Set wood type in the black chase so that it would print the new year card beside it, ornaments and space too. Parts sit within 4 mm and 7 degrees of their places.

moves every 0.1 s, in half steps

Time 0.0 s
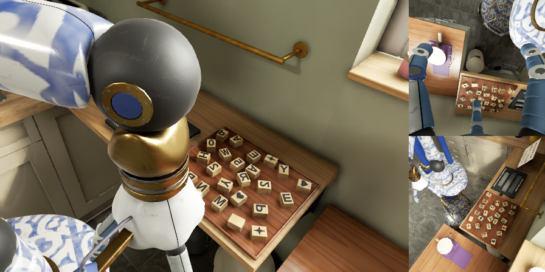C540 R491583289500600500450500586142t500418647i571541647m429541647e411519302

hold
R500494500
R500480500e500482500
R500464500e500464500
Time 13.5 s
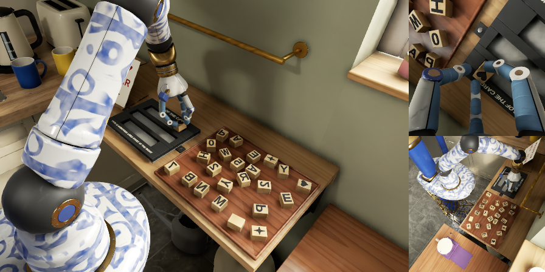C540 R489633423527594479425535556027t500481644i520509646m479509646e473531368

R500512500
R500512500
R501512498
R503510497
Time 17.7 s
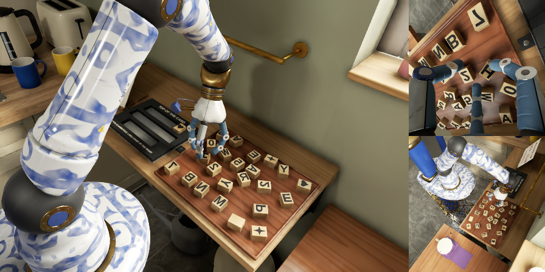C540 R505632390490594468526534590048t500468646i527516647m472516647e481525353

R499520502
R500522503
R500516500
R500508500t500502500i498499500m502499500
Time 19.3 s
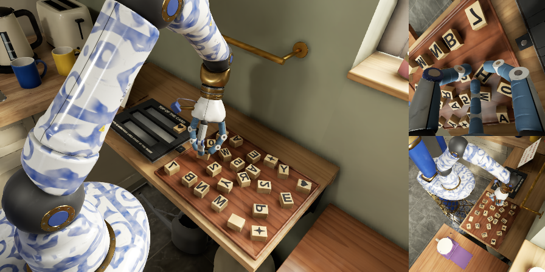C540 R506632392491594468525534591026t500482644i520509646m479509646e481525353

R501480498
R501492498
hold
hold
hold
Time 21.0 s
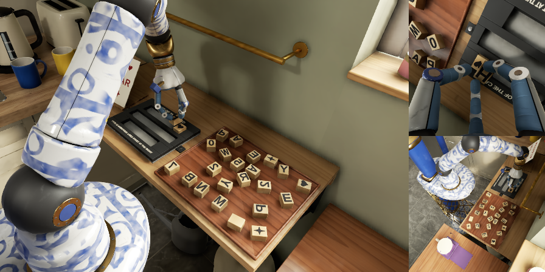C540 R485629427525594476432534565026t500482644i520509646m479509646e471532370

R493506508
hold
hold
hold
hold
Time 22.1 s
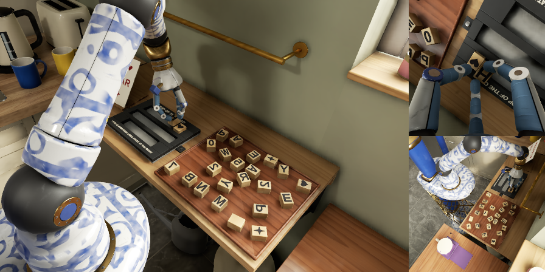C540 R484631428526594477430534563026t500482644i520509646m479509646e471533371

R500510500
R500510500
R500510500
R498510499
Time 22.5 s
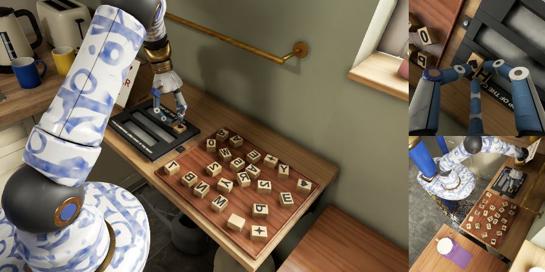C540 R484633428526594477430534563026t500482644i520509646m479509646e471534372

R498510499
R500510500
R501510498
R503508497
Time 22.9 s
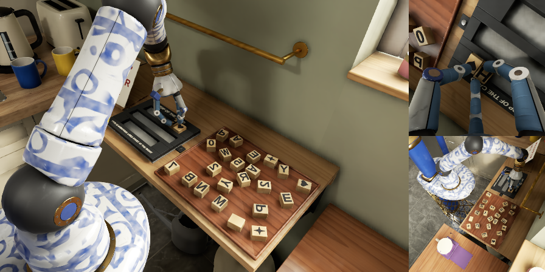C540 R484635428526594477430534563026t500482644i520509646m479509646e471535373

R503508497
R503508497
R501506498
hold
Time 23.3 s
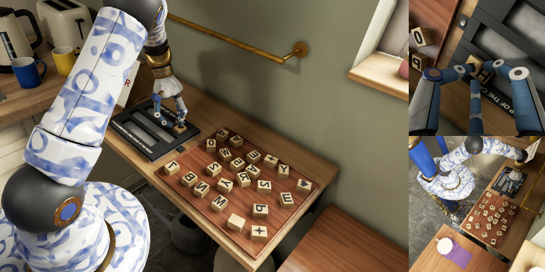C540 R484637427526594477430534563026t500482644i520509646m479509646e471535373

R500500500
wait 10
R503498497
R505498497t500498501i494500498m506500498
R504496498t500494501i500503499m501503499
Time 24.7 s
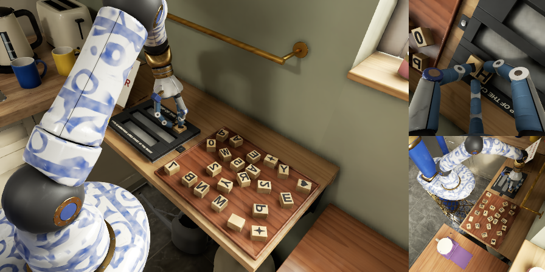C540 R484636427526594477430534563027t500481645i520510646m479510646e472535372

R503494497t500490502i504504500m496505500
R501490498t500491501i505504500m495505500
R500484500t500496501i504503501m496503501
R500476500t500495500i505503500m495503500
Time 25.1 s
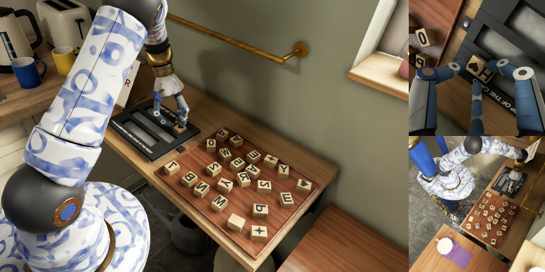C540 R485635427526594477430534563041t500472646i524514646m476514646e471534372

R501470498503504500500
R508470494508518499500t500497500
R518472489515536498500m499500500
R529482483521560497500
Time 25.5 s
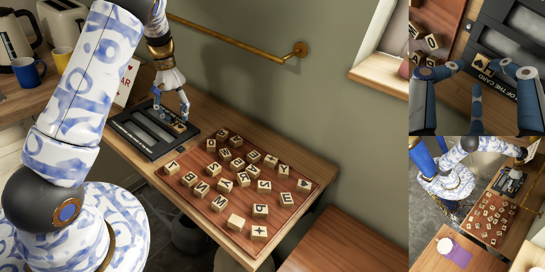C540 R486629426524595480439531573048t500468646i528516646m472516646e471530367

R535492478528578498500
R541498477531592498500
R541500477531596501500
R541502480529598504500
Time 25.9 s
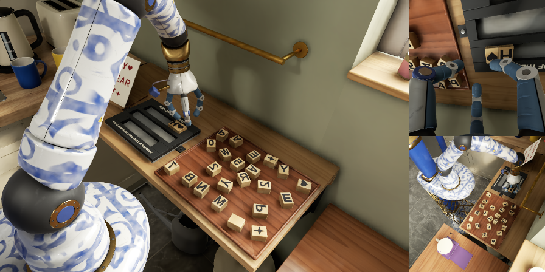C540 R494628422515598489495512599048t500468646i528516646m472516646e471524360

R541502483526598507500
R543502484523600510500
R543502487521600513500
R545500489519600514500
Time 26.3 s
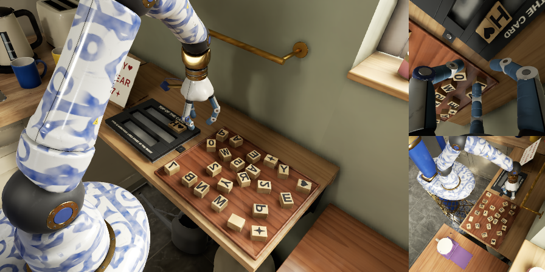C540 R502629419505600500562497579048t500468646i528516646m472516646e473522355

R546498490517600517500
R548498491514598520500
R549498493511598523500
R552496492507598525500
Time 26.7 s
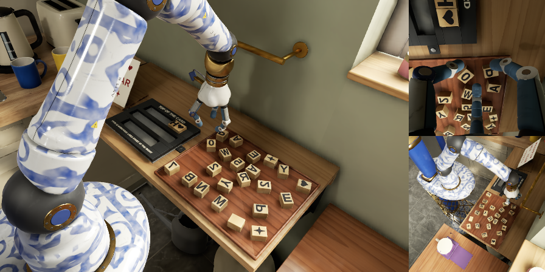C540 R512628417494599511598503518048t500468646i528516646m472516646e477523353

R555496492505598528500e533514489
R556502493505596531500
R558508492504594532500
R552512492499584531500
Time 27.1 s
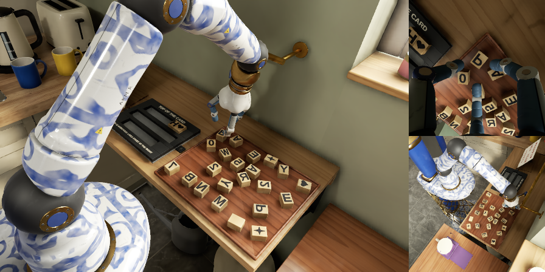C540 R523629416485596522584524452048t500468646i528516646m472516646e485526352

R545516491498570527500
R529516494498546520500
R517512496499524510500
R506506500500510503500
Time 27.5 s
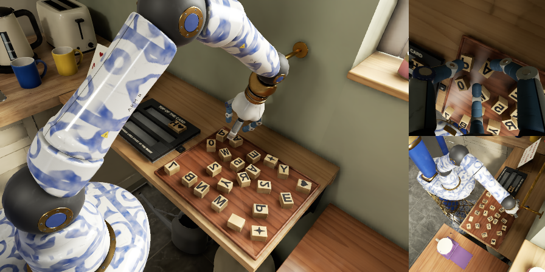C540 R529631415479594527557534425048t500468646i528516646m472516646e490531352

R500502500
hold
hold
R500508503
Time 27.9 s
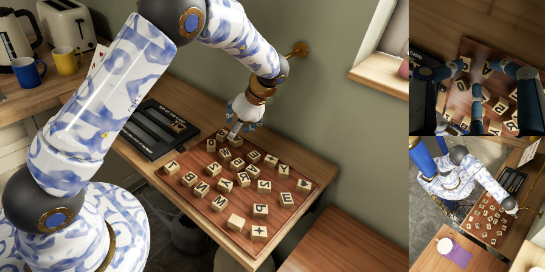C540 R530632415480594528556534424048t500468646i528516646m472516646e490530352

R500516506
R500522506
R500520503
R500516500
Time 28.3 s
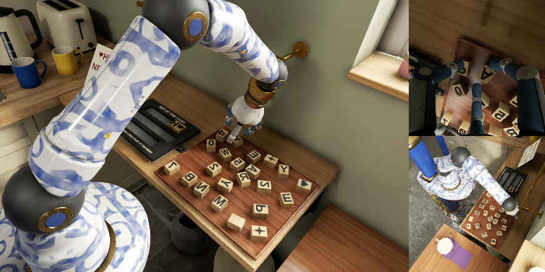C540 R530636416480594528556534425048t500468646i528516646m472516646e491533354

Rt500502500i498499500m502499500
Rt500508500i493496500m507496500
R500500497t500511500i490495500m510495500
Rt500503500i498499500m502499500
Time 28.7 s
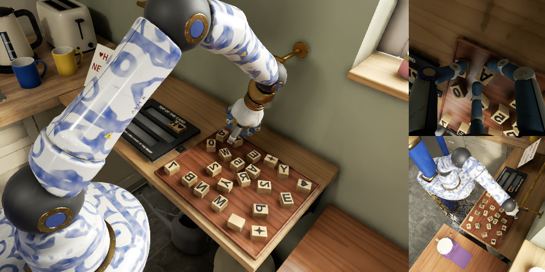C540 R530637416480594528556534425035t500475646i523513646m478513646e491533354

R503500497t500504499i495497498m506497498
Rt500505498i493496497m507496497
R501498498
R501496498i493497498m507497498
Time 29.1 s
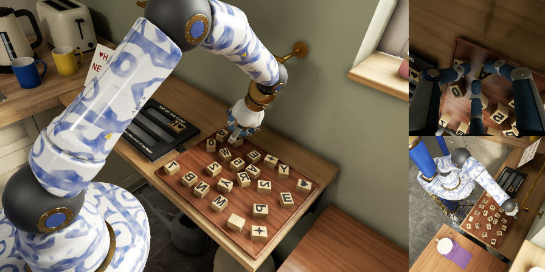C540 R530637415480594528556534425028t500481645i521510646m479510646e492533354

R501492498
R500482500
R500472500
R500466500
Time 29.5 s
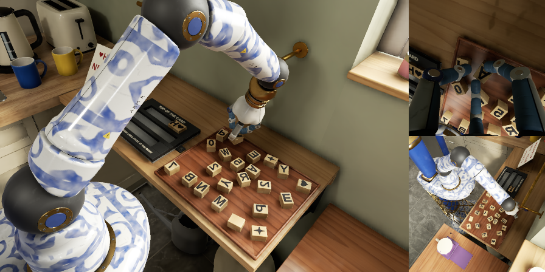C540 R530634415480594528556534425026t500482644i521510646m480509646e490531353

R500468500
R500480500
hold
R500498500
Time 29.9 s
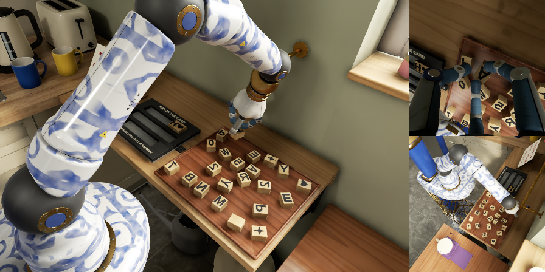C540 R530629415480594528556534425026t500482644i521509646m480509646e489530352

hold
hold
R496496502500494497500
R489492504501484493500
R473488506502464486500
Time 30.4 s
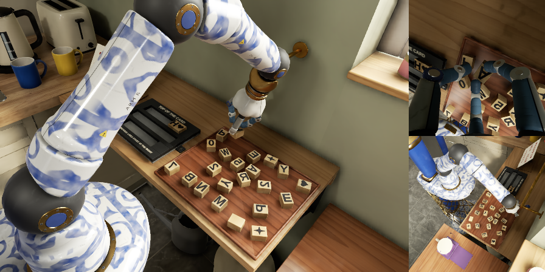C540 R529628415480594527560533428026t500482644i521509646m480509646e488529352

R458486508501444477500
R447486512501426472500
R440490514499414467500
R438496513497408470500
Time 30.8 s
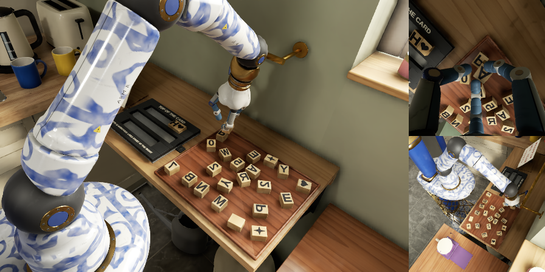C540 R519626417487597519592519466026t500482644i521509646m480509646e481525352

R440500511495408472500
R444502512493406475500
R447502512491406476500
R448502513489408479500
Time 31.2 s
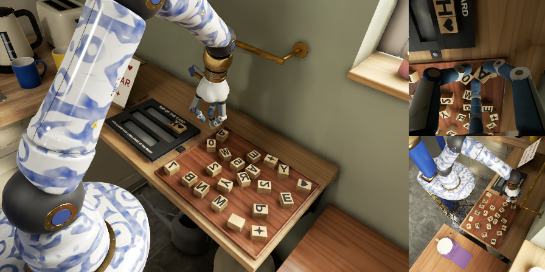C540 R508626420497600509595500532026t500482644i521509646m480509646e475522354

R447500515486406482500
R450500515485406484500
R451498516482406487500
R453498517480406490500
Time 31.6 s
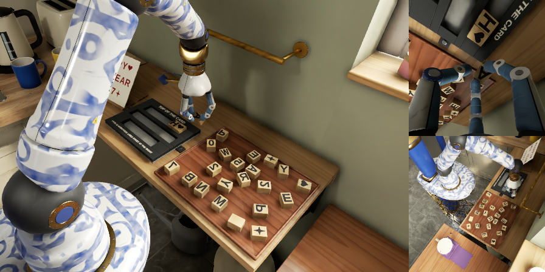C540 R498626422506600498553498585026t500482644i521509646m480509646e471523357

R454498519478408492500e496514526
R455498521476408495500
R455498524474408496500
R454502526472408499500
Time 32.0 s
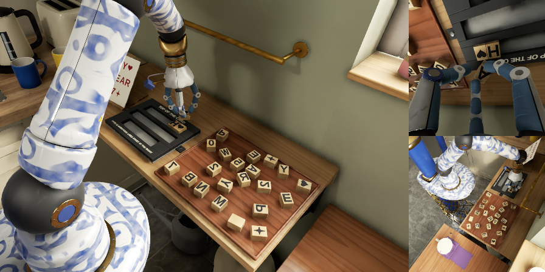C540 R489626427515598488489514598026t500482644i521509646m480509646e470526363

R455506527470410501500
R460512524470420503500
R466516521475432504500
R477516514483456504500
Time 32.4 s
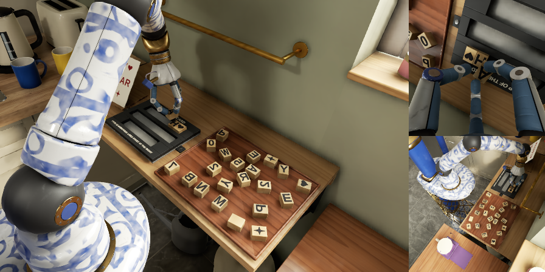C540 R481627431523595479442530576026t500482644i521509646m480509646e469533372

R488512508492476501500
R495506503
hold
R500500500500500500500
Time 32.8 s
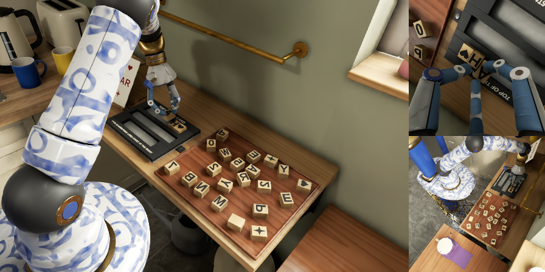C540 R479630433526594477430534563026t500482644i521509646m480509646e468535374

hold
hold
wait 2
R501504498
R501506498
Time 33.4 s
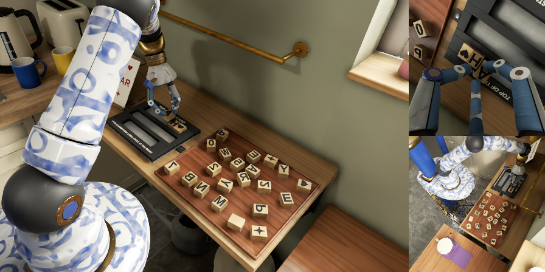C540 R479630433526594477430534563026t500482644i521509646m480509646e468535374

R500508500
R500510500
R500510500
R500510500
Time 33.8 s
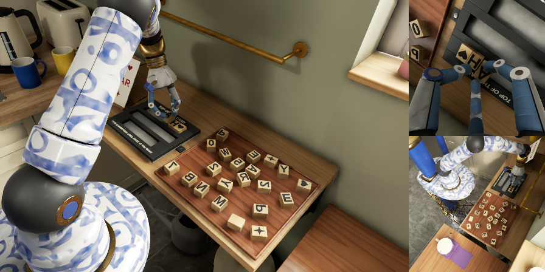C540 R479632433526594477430534563026t500482644i521509646m480509646e468536375

R500510500
R501510498
R501508498
R501508498
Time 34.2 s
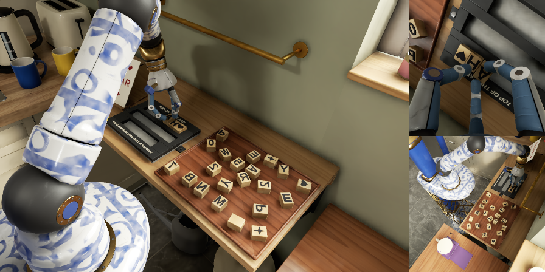C540 R479634433526594477430534563026t500482644i521509646m480509646e469537376

R501508498
R501510498
R501510498
R501508498
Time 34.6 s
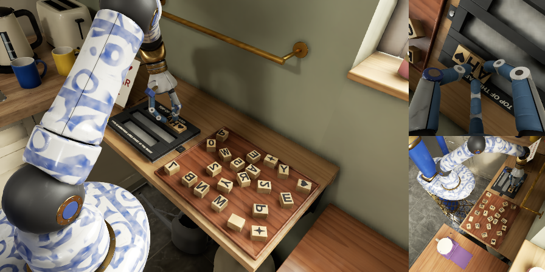C540 R480636432526594477430534563026t500482644i521509646m480509646e469537376

R501504498
hold
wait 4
R503500497m506499498
R503498497t500496501i497501499m503501499
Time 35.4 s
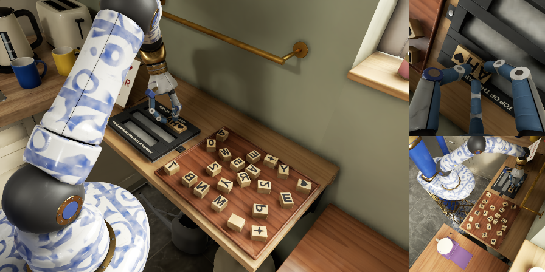C540 R480637432526594477430534563027t500482644i521510646m480509646e469537376

R503496497t500492502i502503500m498504500
R503496497t500490502i505504501m495505501
R501490498i505504501
R500484500i503502500
